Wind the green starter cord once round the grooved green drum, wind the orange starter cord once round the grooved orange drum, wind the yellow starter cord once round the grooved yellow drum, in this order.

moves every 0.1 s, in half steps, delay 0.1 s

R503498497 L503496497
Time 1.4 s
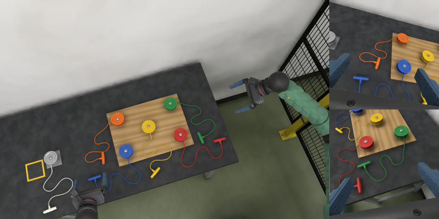C569 R571829386425566494486494599110e702870349 L413820300486558580598494521110e423885177

R504494498 L503492497
R503486500e493492502 L504484498e499486501
R503474500e493480502 L503474500e499474501
R503464497e494468500 L503462497e500462500
R503454497e493460502 L503454497e499454501
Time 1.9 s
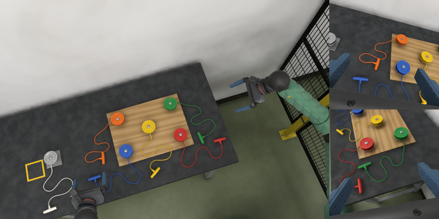C569 R571825386425566494486494599110e702866349 L413815300486558580598494521110e423880177

R503444497e492452503 L504442498e496444502
R503440500e490448505 L503438500e493440502
R503446500e492454503 L503446497e496446502
R501452499e492458503 L503452497e497452500
R503456497e493462502 L504456498e499456501
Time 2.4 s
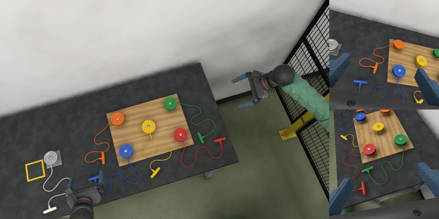C569 R571812387425566494486494599110e702856350 L413803300486558580597494521110e422870177

R503456497e493462502 L503454500e499454501
R504452498e493458502 L504452498e499452501
R504454498e493458502 L503452497e500454500
R504456498e493460502 L503454497e499454501
R503452497e492458503 L501452499e497452500
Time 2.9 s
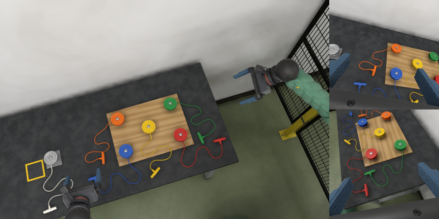C569 R571802386425566494486494599110e702845350 L413792300486558580598494521110e422859177

R501456499e493460502 L504456498e499456501
R501452499e490458502 L504452498e499452501
R504452498e492458501 L504450498e499450501
R504450498e493456502 L503450497e499450501
R504454498e493458502 L503452497e499452501
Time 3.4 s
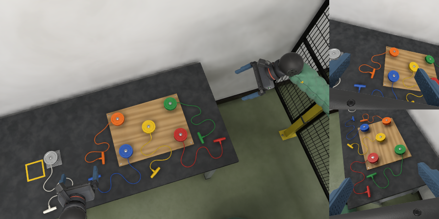C569 R571789386425566494486494599110e702831350 L413779300486558580598494521110e422845177

R503454497e492458503 L503452497e497452500
R503456497e493460502 L504454498e497454500
R504462498e493464499 L504462498e500460500
R504472498e494472498 L504472498e504470501
R504484498 L503484497
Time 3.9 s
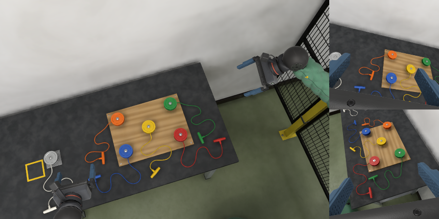C569 R571780386425566494486494599110e702822350 L413770300486558580598494521110e423837177

hold
hold
L503492500
hold
R504496498 L504494498500500500460
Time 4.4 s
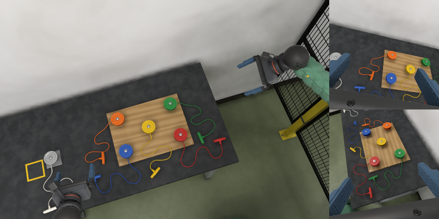C569 R571779387425566494486494599110e702820349 L413770300486558580598494521110e423835177

R512490511 L519508503500500500460
R525480530 L542526513500500500460
R540470549 L565544523499498501460
R551464561 L580554530499498501470
R555460567 L588560533497498500500
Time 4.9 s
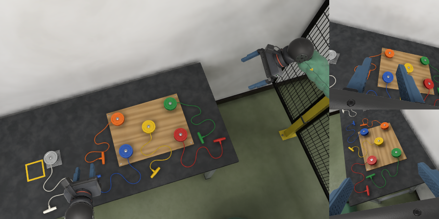C569 R577774396425566493486494599110e704817350 L424778304485559579597495523034e425838177

R557458572 L593562534497498500500
R556456573 L593562534497498500500
R556458573 L591562533496498499500
R554458572 L591562533496498499500
R554462569 L593560534497498500500
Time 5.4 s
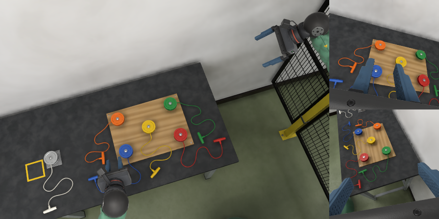C569 R590765413425566493486494599110e705809352 L445793313483561577597495525034e426840178

R548464558 L593560534497498500500
R541470547 L593560534494498500500e502514561
R527478529 L593562534494496500500
L590560534
R503496500 L590560534496498499500
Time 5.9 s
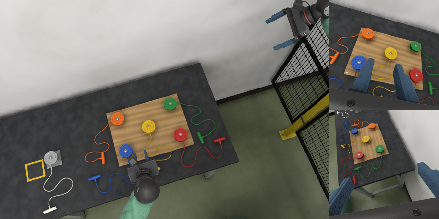C569 R599759425425566493486494599110e704801354 L468810322480564574596497528034e426843189

L593560534496498499500
L593560534494496500500
L593562534
L591562533496498499500
L591564533496496499500
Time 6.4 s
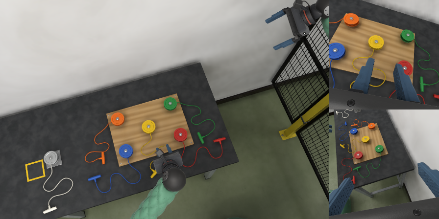C569 R599759425425566494486494599110e704801354 L493828333479567571595498531034e438859212

L588564533494496500500e543534572
L588566533e527510566
L587568534497498500500e507486568
L587570531496498499500e500472575
L580566530496498499500e492458578
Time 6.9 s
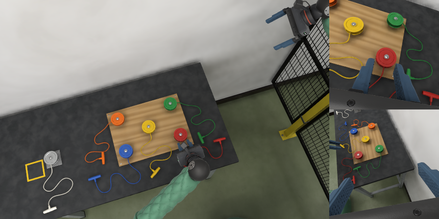C569 R599759425425566494486494599110e704801354 L514844341476569568594499534034e444863226

L576566529496498499500e485442583
L571568528e483426589
L570572527499498499500e486416597
L561572522497498497500e494424591
L546562517e502440574
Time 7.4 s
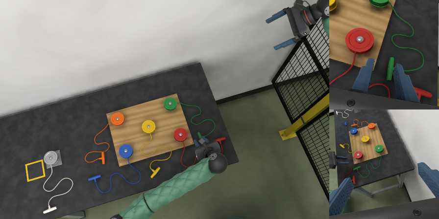C569 R599759426425566494486494599110e704801354 L533863349474571566593500536034e441847247

L529544510e504460549
L514520502499500499500e504482525
hold
hold
hold
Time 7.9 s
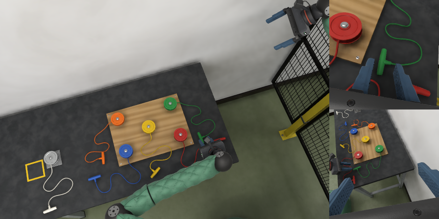C569 R599759425425566494486494599110e705801354 L539871351474572565593500537034e441839258

hold
hold
R498494496 L500496497
L500494497
hold
hold
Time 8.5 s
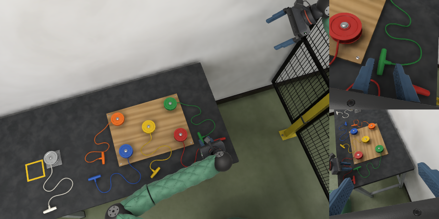C569 R599759425425566494486494599110e705801354 L539871351475572565593500537034e441839258

hold
L495514506e500494506
L494530513500502500500e496484510
L494542513e494470519
L496542507e493462523
R498496496 L496538502e496460526
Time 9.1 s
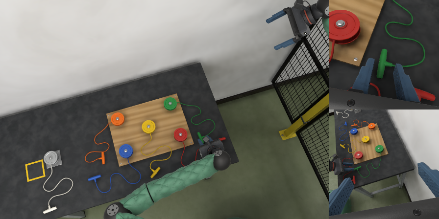C569 R599759425425566494486494599110e705801354 L538876353475572565593500536034e440835259

L499534499e497466524
L498526496e499470523
L500518497e501478520
Le502488513
L500502497
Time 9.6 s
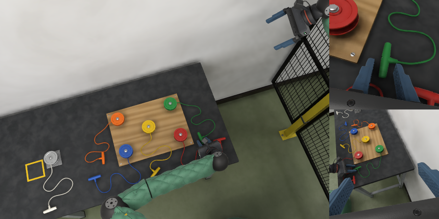C569 R599759425425566494486494599110e705801354 L537885354475572565593500536034e439826265

hold
L500498497500500500466
hold
hold
hold
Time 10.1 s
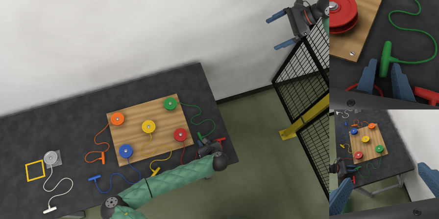C569 R599759425425566494486494599110e705801354 L537885354475572565593500536014e439826265

hold
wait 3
L501472499
L501444499
L504414501e495464517
L506398502e497454524
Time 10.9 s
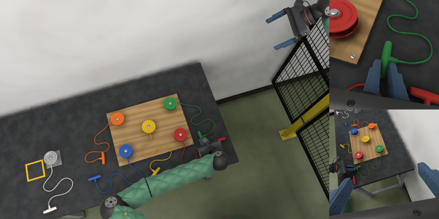C569 R599759425425566494486494599110e705801354 L538880354475572565593500536013e438825265

L509386508e500450530
L513386512e503454532
L518382516500502500500e509450538
L520384520500504500500e511448539
L523384528500506500500e514446542
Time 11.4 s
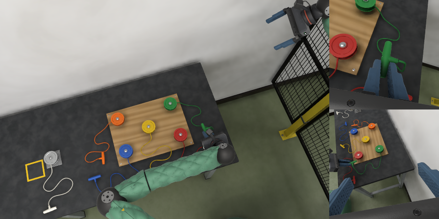C569 R599759425425566494486494599110e705801354 L541853357476572565594500535013e438812272

L526388531500508500500e517448541
L531390538500508500500e524452545
L531392543500510500500e525450544
L533398550501512501500e528452544
L531402559503512500500e530450542
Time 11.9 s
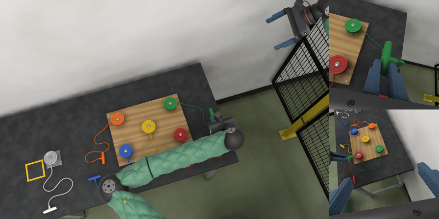C569 R599759425425566494486494599110e705801354 L549822368481572566596500528013e444795285

L531406567503514500500e531460541
L529412573503514500500e531464538
L526418582503516500500e534464538
L522426586503516500500
L516432594506514500500
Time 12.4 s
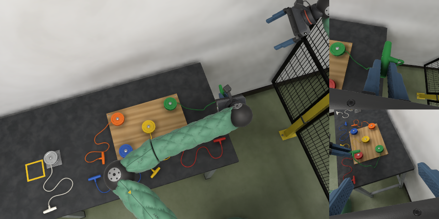C569 R599759425425566494486494599110e705801354 L556801387489571569599501515013e452783295

L508438600506512500500
L498448602506512500500
L491456604506512500500
L477464608508508499500e531492525
L467468607508506499500
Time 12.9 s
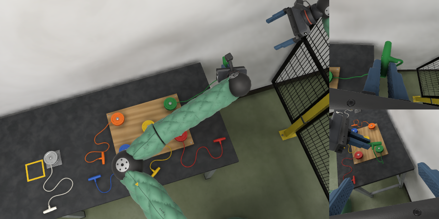C569 R599759425425566494486494599110e705801354 L558788411496569572600500505013e459779301

L451474601507506501500
L438478592506504500500
L418476575506500500500
L402474557
L386470535503498500500
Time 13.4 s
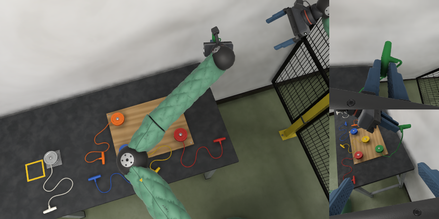C569 R599759425425566494486494599110e705801354 L545782437499566575600500501013e463776304

L382470516503496500500e475492480
L382472497503494500500
R498496496 L385474489503492500500
L379482483501488501500
L378490481500486500500
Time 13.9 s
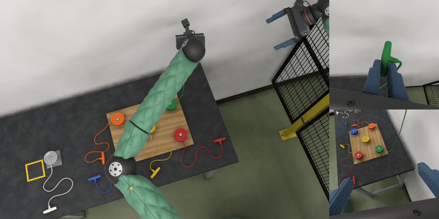C569 R599759425425566494486494599110e705801354 L516775441496564576600500505013e452774296

L380502476500482500500
L377508474500480500500
L380518469500480500500
L384524465500480500500e468512464
L390532459500480500500
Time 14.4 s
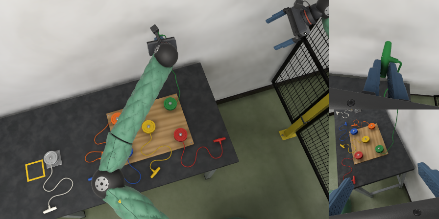C569 R599759425425566494486494599110e705801354 L482777435483564575598500522013e439776281

L394532454500482500500
L395538453500484500500
L395538453500486500500
L396542451500488500500
L399540451500490500500
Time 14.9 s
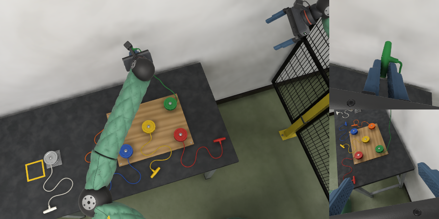C569 R599759425425566494486494599110e705801354 L457786425473564572594500535013e430780269

L401540449500492500500e473516452
L399542448500494500500
L403538447500496500500
L407540445500496500500
L414544440499496501500
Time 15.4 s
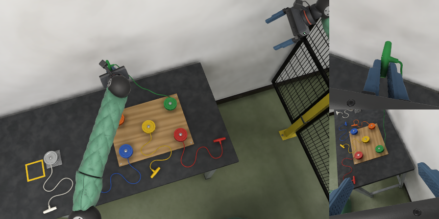C569 R599758425425566494486494599110e705801354 L431797412469564570591500541013e420784251

L419550434499496501500
L429552426499496499500e481514443
L435556419499496499500e480512435
L452552412499498499500e482508430
L464548407497498500500
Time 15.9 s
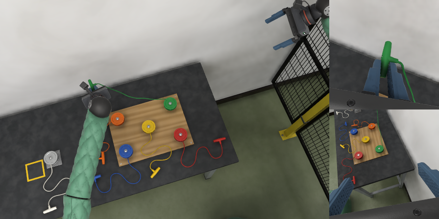C569 R599758425425566494486494599110e705801354 L411811395466565568590500544013e414787231

L483534410497498497500
L498526418
L504512450
L504502480
hold
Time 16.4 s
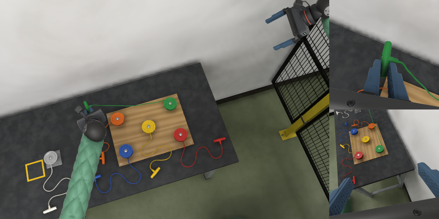C569 R599758425425566494486494599110e705801354 L406820375466566567589500545013e410787212

hold
R503496497 L501496499
hold
L504492496
L505492497
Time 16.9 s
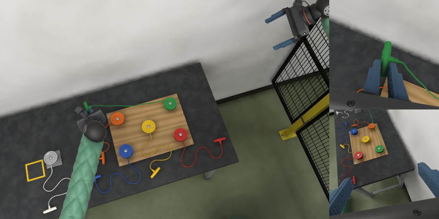C569 R598758425425566494486494599110e705801354 L406821375466567566589500545013e410787211

hold
hold
hold
hold
L512500465499498501500
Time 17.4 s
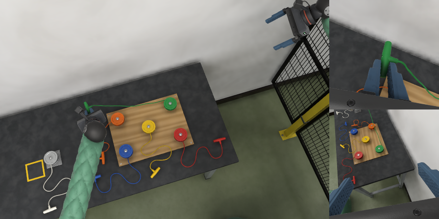C569 R599758425425566494486494599110e705801354 L406820375466567566589500545013e410787211

L523504432
L534504407499500499500
R504496496 L544500402497500497500
L558500401
L569502401496500499500
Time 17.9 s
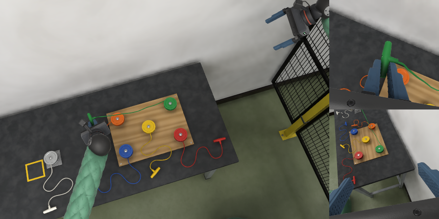C569 R599758425425566494486494599110e705801354 L412822359466567566589500546013e409785197

R503500503 L579502404494502498500
R504498501 L585498413
L596492422497504497500
L602488430497506497500
L608484444494506498500
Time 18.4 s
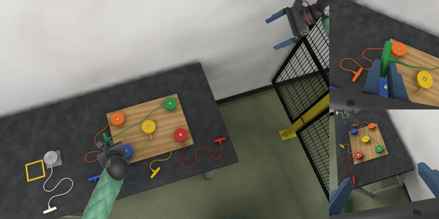C569 R599759425425566494486494599110e704801354 L432822336467570564589500545013e409781180

L615478457496506499500e496500526
L619470477496508499500
L623464491497508497500
L621468505497510497500
L620470515499512499500
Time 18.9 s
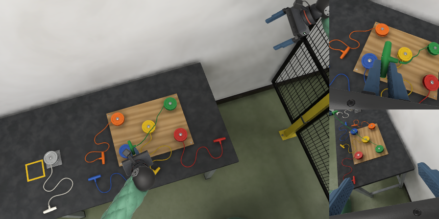C569 R599758425425566494486494599110e704801354 L460816327472572563592500540013e409780184

L623474521497514500500e503524623
L623482524497514500500e508520630
L623492526499516499500e515522631
L622498528500516500500e519526629
L622502531500518500500e526528630
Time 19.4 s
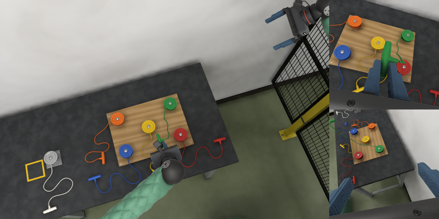C569 R599759425425566494486494599110e704801354 L490812332480574565596500529013e409785211

R503496497e486506504 L621506535500518500500e534528631
L619512541501518499500e541530629
L615516545503516500500e548534627
L609516551503514500500e556534624
L608520556503514500500e560532620
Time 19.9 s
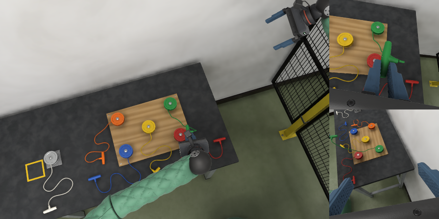C569 R599759425425566494486494599110e704801354 L520815343490573567599500514013e418792243

L596518566503512500500e559528608
L587514577503512500500e563526601
L575512590503510500500e561522591
L564508599506508500500
L548506606506506500500
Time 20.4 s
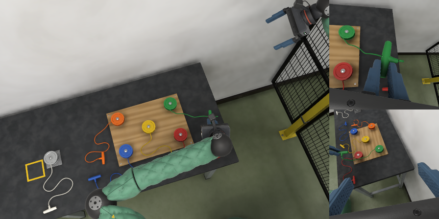C569 R599759425425566494486494599110e704801354 L544820362497572569600500504013e433797271

L537506610506504500500
L525504613506504500500e549506556
L514504617
L499502616506502500500
L489504615507500498500
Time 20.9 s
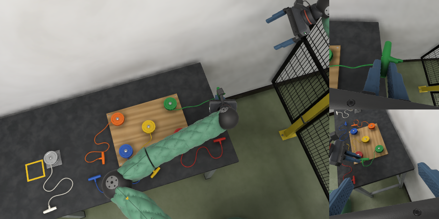C569 R599759426425566494486494599110e704801354 L554822391500570572600501500013e447799287

L476504612507498498500e540508536
L466504614506498500500e537504533
L450502611506496500500e533500529
L441504603506494500500e530502526
L424500595506494500500
